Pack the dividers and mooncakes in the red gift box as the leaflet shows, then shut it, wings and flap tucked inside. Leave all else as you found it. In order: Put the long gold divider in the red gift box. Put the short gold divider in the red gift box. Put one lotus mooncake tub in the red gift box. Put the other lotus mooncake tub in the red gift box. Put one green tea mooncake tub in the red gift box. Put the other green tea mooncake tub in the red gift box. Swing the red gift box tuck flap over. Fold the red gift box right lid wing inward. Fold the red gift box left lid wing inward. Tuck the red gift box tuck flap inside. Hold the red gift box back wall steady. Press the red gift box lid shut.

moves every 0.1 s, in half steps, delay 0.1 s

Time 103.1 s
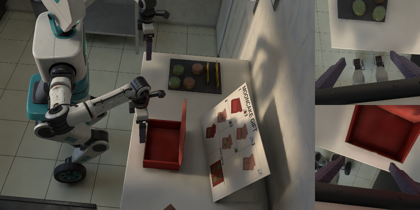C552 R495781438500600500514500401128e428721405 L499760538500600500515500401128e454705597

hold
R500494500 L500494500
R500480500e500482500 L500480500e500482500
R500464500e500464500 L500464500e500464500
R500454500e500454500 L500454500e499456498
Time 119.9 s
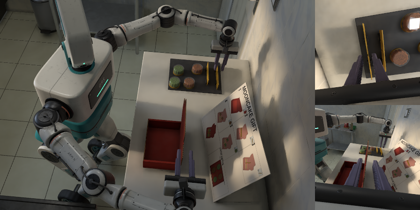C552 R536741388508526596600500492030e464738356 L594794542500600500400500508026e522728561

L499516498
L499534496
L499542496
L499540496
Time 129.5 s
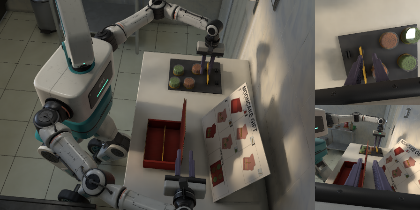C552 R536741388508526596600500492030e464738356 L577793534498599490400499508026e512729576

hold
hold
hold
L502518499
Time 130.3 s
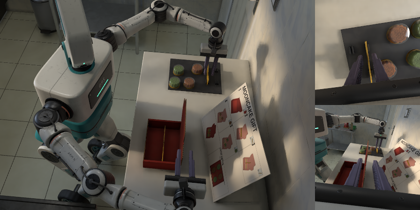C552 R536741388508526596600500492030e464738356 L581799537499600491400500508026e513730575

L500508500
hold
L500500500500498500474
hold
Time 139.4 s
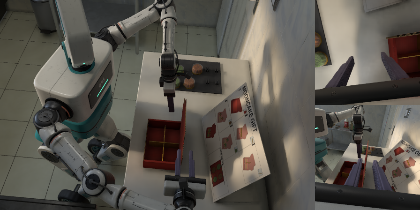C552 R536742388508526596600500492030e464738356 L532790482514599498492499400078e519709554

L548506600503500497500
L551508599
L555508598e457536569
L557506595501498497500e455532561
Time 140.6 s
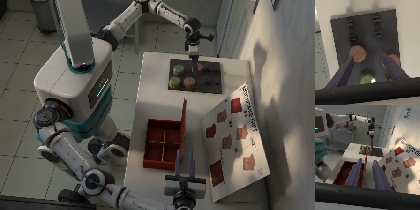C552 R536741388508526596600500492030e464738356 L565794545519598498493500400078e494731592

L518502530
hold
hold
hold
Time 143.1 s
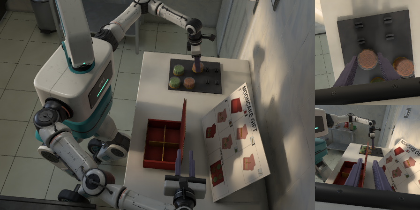C552 R536741388508526596600500492030e464738356 L569798551521598498492500400056e492733593

L477444455
L463470432501500502500e515474487
L453488414
L448496406
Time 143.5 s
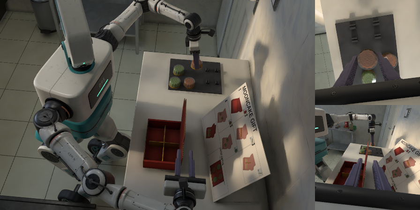C552 R536741388508526596600500492030e464738356 L564787541521598499492500400056e494730592

L445502402
L445502402
L445500402e537462458
L445500402e540460449
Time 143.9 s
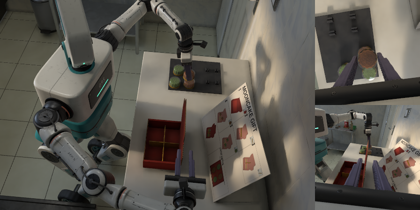C552 R536741388508526596600500492030e465738356 L552786520521598499493501400056e501724586

L445498402e541458440
L447500402e543458431
L448500399e543460420
L452500398e540462411
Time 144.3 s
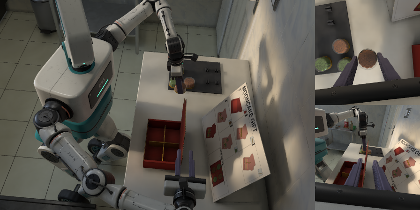C552 R536741388508526596600500492030e465738356 L541786499520598499493501400056e511714572

L461500395e537466401
L469500392e533472396
L481500391e526480393
L491502389e519488391
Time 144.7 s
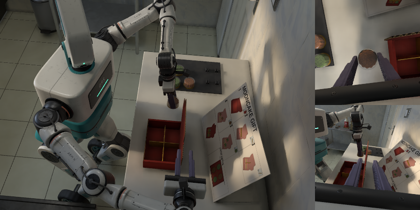C552 R536741388508526596600500492030e464738356 L532786476520598499493501400056e519706550

L497502387e513496393
L499500387e507500393
L499500387e499506395
L499502389e492512398
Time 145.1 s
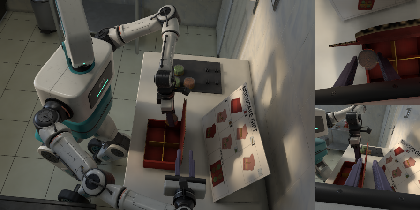C552 R536741388508526596600500492030e464738356 L530787451520598500493501400056e523705525

L501502388e486518399
L502500392e479518404
L502500409e478518419
L502500434497500499500e481514443
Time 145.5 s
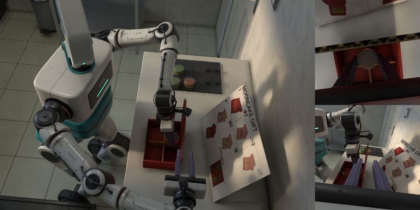C552 R536741388508526596600500492030e464738356 L530787427519598500493501400056e520708502

L504500467e489506474
L505498490
hold
hold
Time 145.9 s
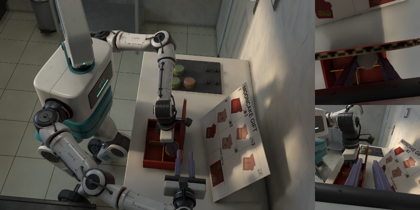C552 R536742388508526596600500492030e464738356 L530788418520598499493500400056e517711493

hold
hold
L501516502
L501534502
L501550502500502500500
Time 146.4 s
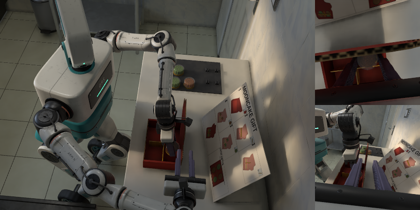C552 R536741388508526596600500492030e465738356 L530789418520598498493500400056e517711493

L500556500
L500548500
L501538502
L500528500e501508497
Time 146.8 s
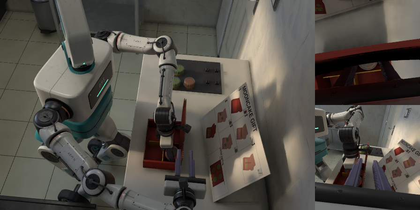C552 R536741388508526596600500492030e464738356 L530800418520598499492500400056e519717493

L500522500500500500510
L500510500500500500508
hold
L500500500
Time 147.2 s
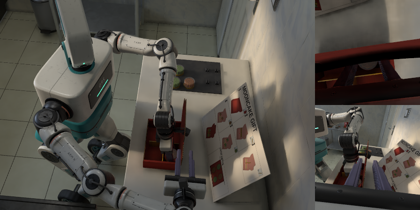C552 R536741388508526596600500492030e464738356 L530805418520598498492500400056e519718492

hold
hold
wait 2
L500476500
L499450503501500502500
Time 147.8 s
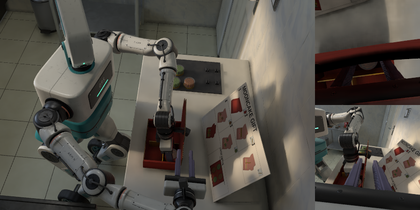C552 R536741388508526596600500492030e464738356 L530805418520598498492500400064e519718492

L499436511
L499438523501500504514
L499456549501500504500e511470551
L502478575499500504500e517472572
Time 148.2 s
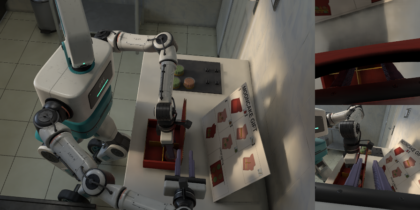C552 R536741388508526596600500492030e464738356 L530792421518598499492500400064e519713496

L502494596499500504500e521478590
L501498605502500506500e518486599
L498500608
L498502610502498506500
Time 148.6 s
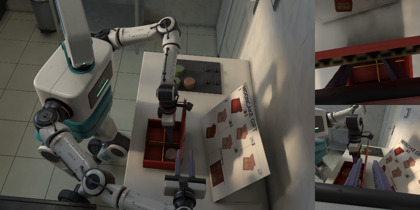C552 R536741388508526596600500492030e465738356 L530789440515599498491499400078e523708515

L500502609
L502502609504500505500e492500604
L507502609504500505500
L512502608
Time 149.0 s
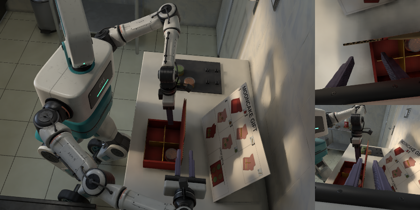C552 R536741388508526596600500492030e465738356 L530789464513599498492499400078e523708539

L520506607502500506500
L532506603
L541508600502500506500e466528583
L548510596e464526571
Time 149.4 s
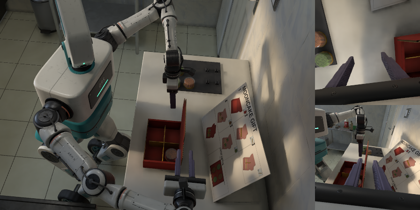C552 R536741388508526596600500492030e464738356 L534790487509600498492499400078e517714562

L555510591503500503500e467530561
L558510593503498503500e470528550
L557510591503498503500
L556510587503500503500
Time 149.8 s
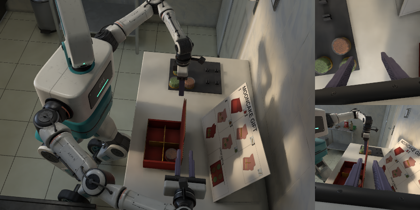C552 R536741388508526596600500492030e464738356 L545792508506600499492499400078e509720577

L547510571
L534506552501500502500
L518502528
hold
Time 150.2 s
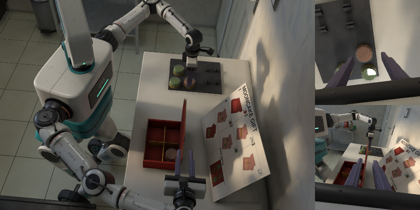C552 R536741388508526596600500492030e464738356 L555794524503600499492500400078e505725582

hold
hold
L500500500
L500502500
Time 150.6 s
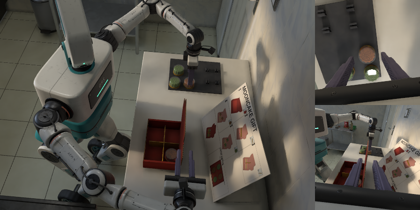C552 R536741388508526596600500492030e464738356 L555794525503600500492500400078e505725583

L500518500
L501536502
L501544502501500497500
L503540501
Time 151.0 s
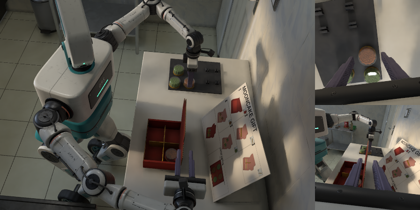C552 R536741388508526596600500492030e464738356 L556800525504600500492500400078e505726583

L501524502
L500508500
hold
L500500500500500500475
hold
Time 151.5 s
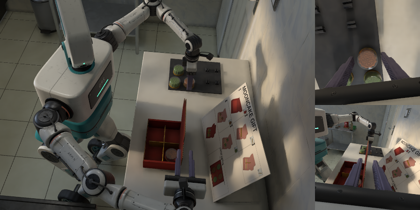C552 R536741388508526596600500492030e465738356 L556804525505600500492500400078e505728583

hold
hold
hold
hold
L500474500500500500495e501486496
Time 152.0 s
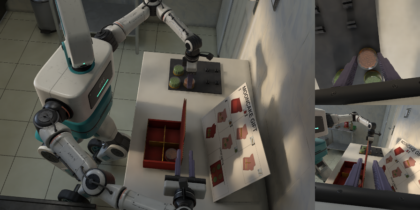C552 R536741388508526596600500492030e465738356 L556804525505600500492500400056e505728583

L499448498
L495428491
L489426478
L475444456
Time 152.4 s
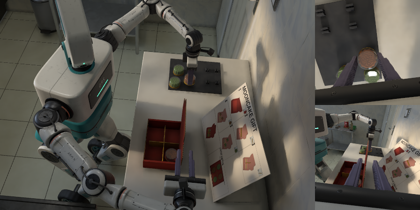C552 R536741388508526596600500492030e465738356 L555794524505600500492500400056e505725583

L459470433501500502500
L450488418e525470462
L445498409e529466453
L442500406e531468446
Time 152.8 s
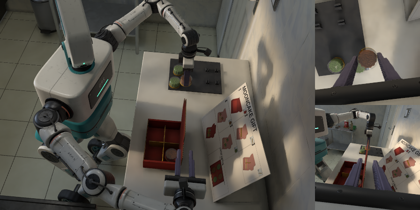C552 R536741388508526596600500492030e464738356 L548786511504600501492501400056e509719577

L442500406e533472439
L443500405e532472431
L445500402e530472425
L447500402e527474415
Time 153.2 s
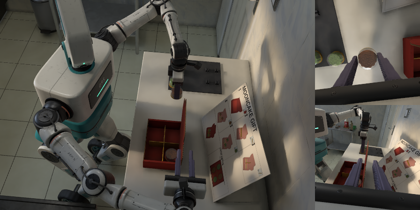C552 R536741388508526596600500492030e465738356 L535786490504600501492501400056e516712563

L449502401e523476410
L452502400e519480405
L454502399e514486401
L454504399e507490399
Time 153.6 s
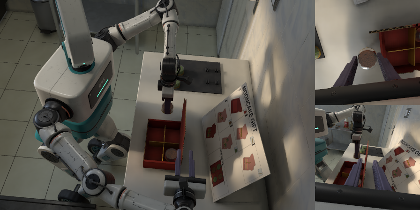C552 R536741388508526596600500492030e465738356 L524787468504600501492501400056e522707542

L457504402e500492403
L463502420e496494423
L472500442
L487500468
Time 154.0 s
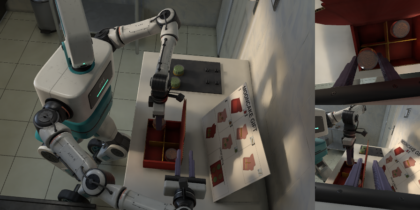C552 R536741388508526596600500492030e465738356 L515787448504600501492501400056e522705520

L497500491498500501500
hold
hold
L500516500
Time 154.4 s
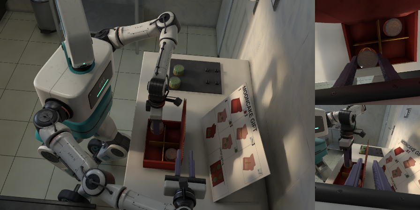C552 R536741388508526596600500492030e465738356 L513788444504600500492500400056e522705517

L501534502
L501548502
L501554502
L501550502
